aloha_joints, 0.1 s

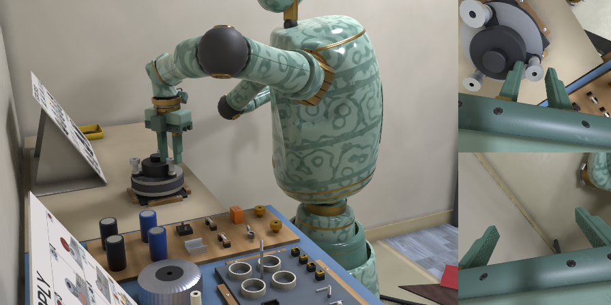R joints 57 22 123 126 83 131 -22, 34 -523 752, -2 -1 -100, 0 100 -1, 110. L joints 134 52 -123 125 128 -88 148, 427 232 929, 0 1 -100, -83 55 1, 33. Torso joints 236. Base. Camera 267 1376 1328, 1 -95 -32, -100 0 -3
[2.340, 0.907, -2.142, 2.175, 2.236, -1.544, 2.577, 0.30, 0.999, 0.378, 2.142, 2.203, 1.449, 2.287, -0.391, 1.00, 0.236, 0.000, 0.000, 0.000]

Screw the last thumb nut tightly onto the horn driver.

[2.337, 0.907, -2.140, 2.173, 2.235, -1.544, 2.569, 0.00, 0.999, 0.379, 2.142, 2.203, 1.449, 2.287, -0.391, 1.00, 0.236, 0.000, 0.000, 0.000]
